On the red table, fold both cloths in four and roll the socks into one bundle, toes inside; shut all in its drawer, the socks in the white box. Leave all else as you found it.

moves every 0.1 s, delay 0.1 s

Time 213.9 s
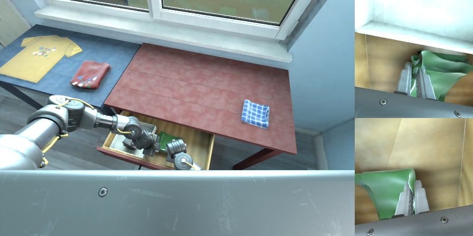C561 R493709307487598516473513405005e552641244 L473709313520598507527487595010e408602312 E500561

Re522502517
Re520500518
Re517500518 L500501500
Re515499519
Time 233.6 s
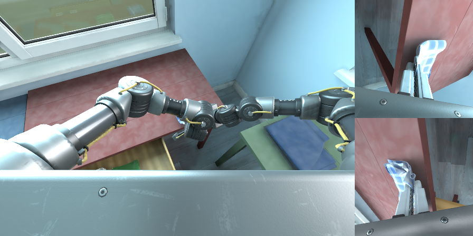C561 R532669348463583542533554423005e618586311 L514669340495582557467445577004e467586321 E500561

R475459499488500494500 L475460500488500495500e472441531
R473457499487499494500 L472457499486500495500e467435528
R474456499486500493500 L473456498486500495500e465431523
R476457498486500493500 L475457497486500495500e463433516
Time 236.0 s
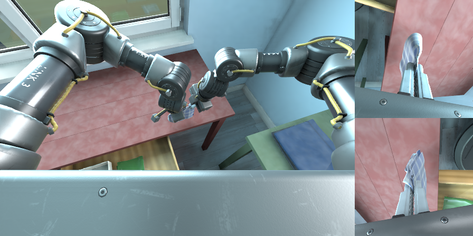C561 R518646347473594520538529412005e595564329 L499646339504594534462470588004e448550334 E500561

R499500499 B492499569
L499499499 B491499571
B490499575
B491499574
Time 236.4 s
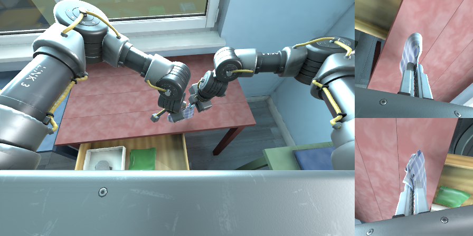C561 R518646347473594520538529412005e595564329 L499646339504594534462470588004e448550334 E500561

B491499573
L500500500 B492499568
B492500561
B493500552
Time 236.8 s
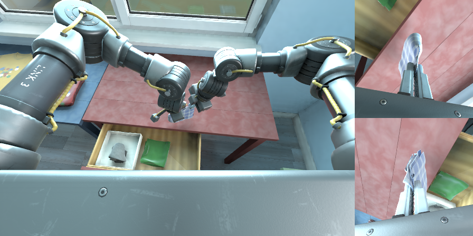C561 R518646347473594520538529412005e598564328 L499646339504594534462470588004e450550335 E500561

B495500542
B497500530
R502500500 L502500500 B498500517
hold
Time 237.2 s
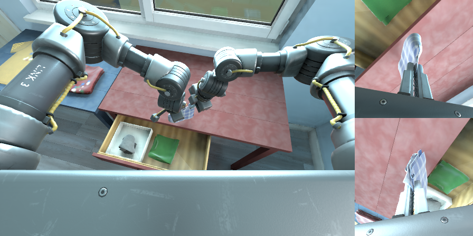C561 R518646347473594520538529412005e596564329 L500646339504594534462470588004e449550334 E500561

L502500500
hold
hold
hold
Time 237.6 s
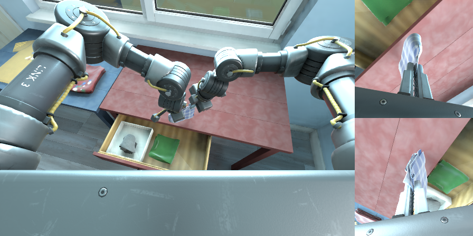C561 R518646347473594520538530412005e595564329 L499646339504594534462470588004e448550334 E500561

hold
hold
R505500490500507500500 L505500495499508500500
R509500479499515500500 L508500490499515500500
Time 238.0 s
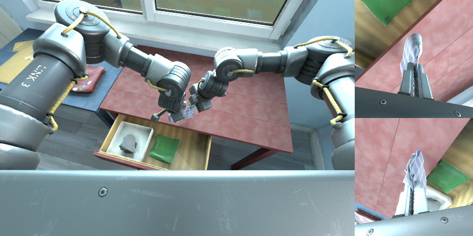C561 R519646346473594521535529411005e596564329 L500646338505594533466470589004e448550334 E500561

R510500474498519500500 L509500487499518500500
R510500473498519499500 L509500486498519500500
R510500473498519499500e489493505 L510500487498519499500
R510501474498519499500e486492506 L510500487498519499500
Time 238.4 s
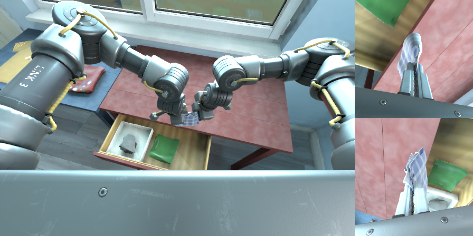C561 R523646335480595525509527404005e594564330 L504646333513595529491472596004e446550335 E500561

R510503474498519499500e484496506 L509502487498519500500
R511507474498518500500e483502503 L509507487498518500500
R510520476499517500500 L509520488498517500500
R508533481499515500500 L507533491499514499500
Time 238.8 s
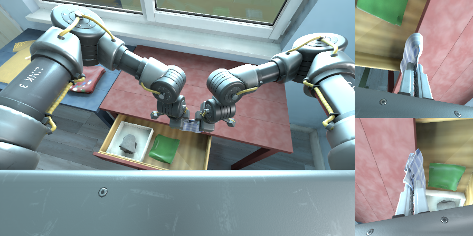C561 R527649325487595528485525405005e588565331 L508649328520595522516475595004e444554335 E500561

R505546489499509500500 L504546495499509499500e498535496
R504552497 L503552499
R506552501 L506551502
R509549502e521534479 L509548502
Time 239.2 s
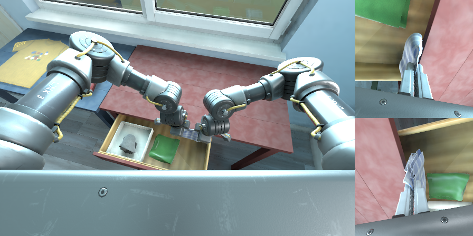C561 R530672322490596527477524406005e591582325 L511672327522596519524476594004e445570332 E500561

R510546499500500500500 L508546498
R507541492499500501500 L506542491499500500500
R500536479498500501500 L500537479498499501500e508528488
R494531469497500502500 L494531469497499501500e499530487
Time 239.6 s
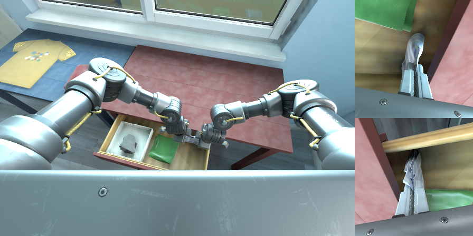C561 R532688318489596526477523405005e596595317 L512688323522596518523477595004e448584327 E500561

R491530465496500502500 L491530464496500501500e492534485
R491532466496500501500 L490532465496500501500
R491532468496500501500 L491533468496500501500
R493531471496500501500e493520486 L493532471496500501500e492532480
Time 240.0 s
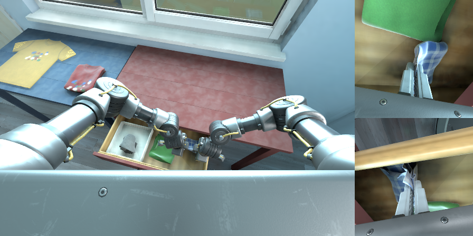C561 R528701304488597520476517404005e593605311 L509701309520597512523483596004e446597320 E500561

R494528475496500501500 L494528474496500501500e491529481
R495523479496499501500 L495523478496500501500
R496514487 L496514487
R499505495
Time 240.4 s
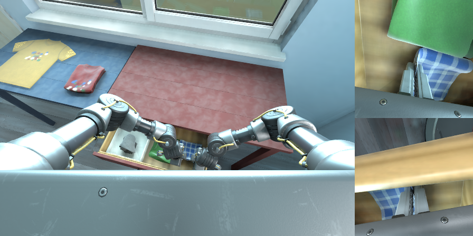C561 R526710296487598516477512404005e591611307 L507710300519598508524488596004e444606314 E500561

hold
hold
hold
hold
hold
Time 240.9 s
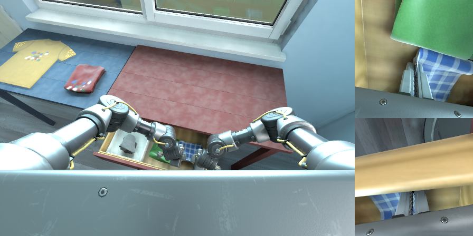C561 R526710295487598516477512404005e590611306 L507710300519598508524488596004e444606314 E500561

L501500501
hold
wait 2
R500501500500500501531 L500500500500500500532
hold
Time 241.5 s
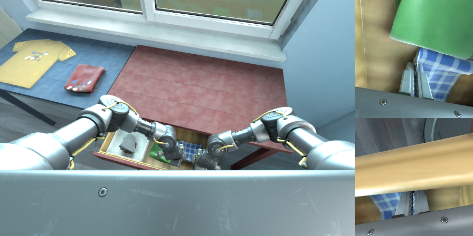C561 R526710295487598516477512404005e591611306 L507710300519598508524488596004e444606314 E500561

hold
R500500500
hold
hold
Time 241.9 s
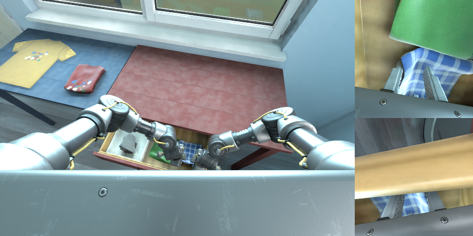C561 R526710295486598516477512403036e591611306 L507710300519598507524488596036e444606314 E500561

R500490499 L499490498
R499472496498501500500 L499472496499500500500
R501456497497500500500e505483514 L498456498497500500500e494476518
R505448502497500500500e505474520 L496448504496500501500e495468522
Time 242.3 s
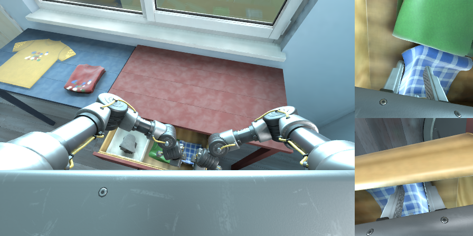C561 R526703294486598514476510403036e593608309 L507703299519598507523489597036e442601318 E500561

R509444508496500501500e506466524 L495445511496500501500e495462523
R512443511495500501500e508460525 L494443516496500501500
R515443512495500500500e510456525 L493444516495501502500
R517444514496500500500e514452522 L491446513494501502500
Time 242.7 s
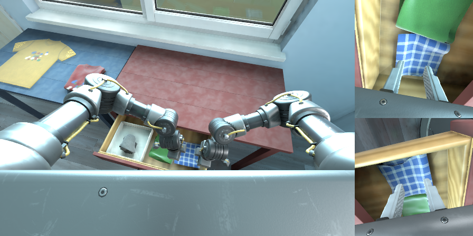C561 R530680297484598509476505403036e597592318 L504680304518598501524494597036e439585327 E500561

R526452517496500500500 L484459502494500503493
R539464522497500500500 L472479487494500505500
R551476525 L464498472493501506486
R557485527 L458510464492501507500
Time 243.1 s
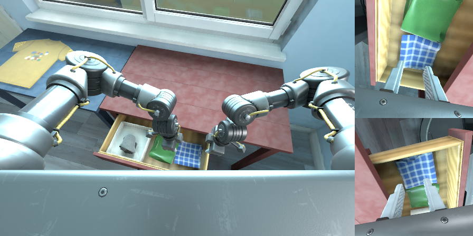C561 R546661307484599504476500403036e615575317 L494667301512599492525505597022e433577330 E500561

R557489528 L457515460492500507493
R559490529 L454518458493501507500
R557490528e543476464 L455518459493501507494
R558490528e536477466 L455517458493501507500
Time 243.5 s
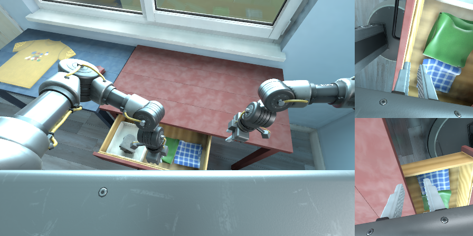C561 R567657317484599504476500403036e636566302 L478673286504598483524516596009e424585326 E500561

R558490528e529480469 L456517459493501507492
R559491528e523484472 L455517459493501507500
R546492522 L464513468494500506500
R522496511 L482506484
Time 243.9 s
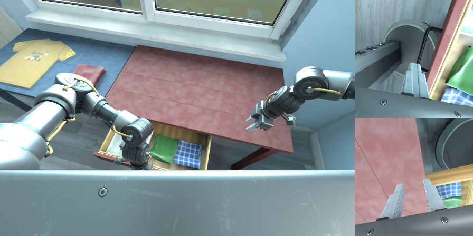C561 R591653329483599504476500403036e646559291 L459680269494596473523528593000e416593321 E500561

R505499503
hold
hold
hold
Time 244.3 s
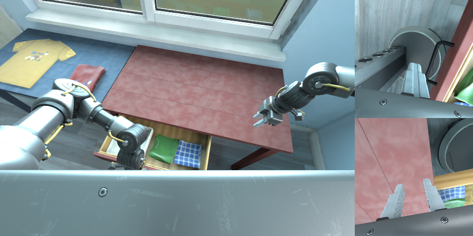C561 R594653330484599504476500403036e647559290 L457681267493596471523529593000e416593320 E500561

hold
L500518500504500499500
L500537500508500497500e496523484
L500546499511500497500e491532476
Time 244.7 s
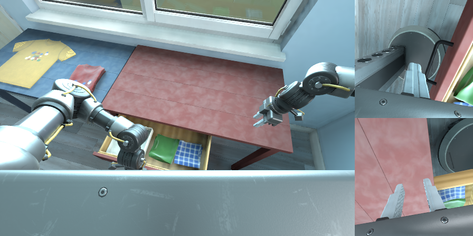C561 R594653330484599504476500403036e646559291 L457688267494597476523524594000e415598317 E500561

L500544501511500497500e484534469
L501540506511500497500e483529470
L503534514512500497500e488519479
L507521528512500497500e494506493
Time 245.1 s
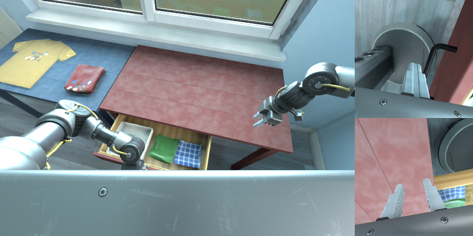C561 R594653330484599504476500403036e647559291 L458704270498600492524509597000e410609307 E500561

L510509540511500497500e498496503
L513504551511500497500e500491509
L513504552511500497500e501490509
L513503552511500497500e502491509
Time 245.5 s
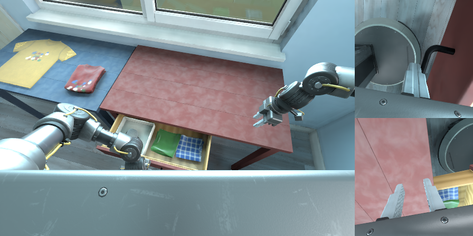C561 R594653331484599504476500403036e646559291 L461707284501600504525496597000e410607309 E500561

L513502551511500497500e503491508
L512502551512500497500e503492508
L512501551514500496500e503493507
L513501551515500496500e501496504
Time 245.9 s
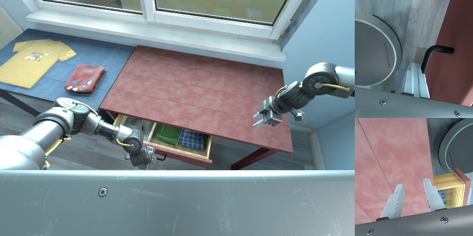C561 R594653331484599504476500403036e647559291 L466708303505598520524479595000e411604312 E500561

L513501552517499495500e497502497
L513501551518499495500e496506493
L511501548518500496500e499508493
L510499542514500497500e502507495
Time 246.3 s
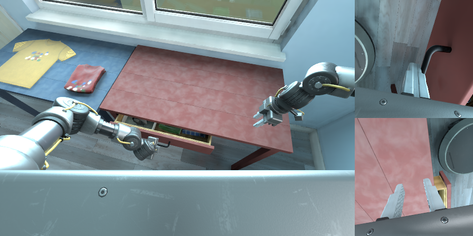C561 R594653330484599504476500403036e647559291 L471708322511590542522457587000e410606310 E500561

L508499535510500498500
L507499529506500498500
L506499525
L505499523502499499500
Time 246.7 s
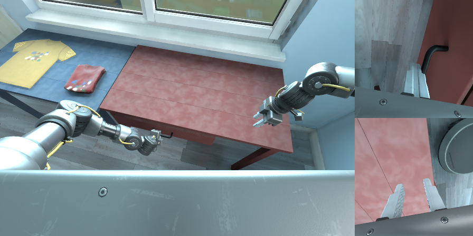C561 R594653330484599504476500403036e647559291 L474709335513584553521446581000e413607310 E500561

L505499521502499499500
L503499515502500499500
hold
L501498506
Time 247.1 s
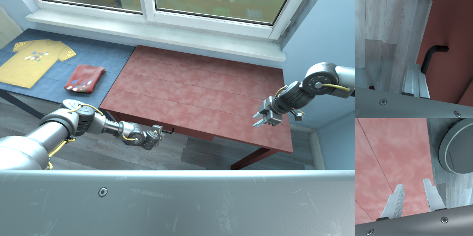C561 R594652330484599504476500403036e647559291 L475709341514583554520444580000e414607311 E500561

hold
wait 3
L497488491499499501500
L493476476496499501510
L492463471492500502509e472485502
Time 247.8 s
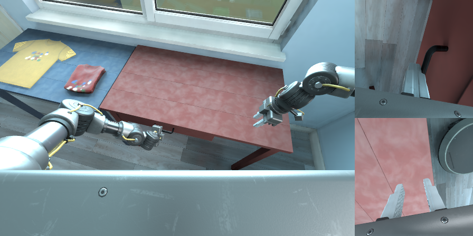C561 R594653330484599504476500403036e646559290 L475706338513584553520445581000e410605310 E500561

L492455478489501502518e476483503
L494451490487501503500e487480509
L494452497486500503500e500478515
L494450501486500504511e509471523
